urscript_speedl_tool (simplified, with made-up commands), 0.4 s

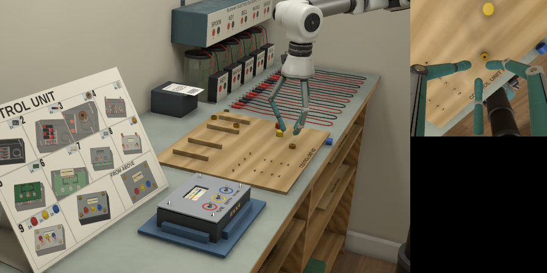R 258 544 1431, 0 100 0, 98 0 -20, 29, tips 0 -21 199, 17 11 199, -18 10 199. Base. Camera 616, 2 37 93, 100 -5 0

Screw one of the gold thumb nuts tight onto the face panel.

speedl(in_tool([0.007, 0.003, 0.002, 0.00, 0.00, 0.00]), a=5)
rq_move(213)
set_thumb([0.000, 0.000, 0.000])
set_index([0.000, 0.000, 0.000])
set_middle([0.000, 0.000, 0.000])
set_base([0.000, 0.000, 0.000])
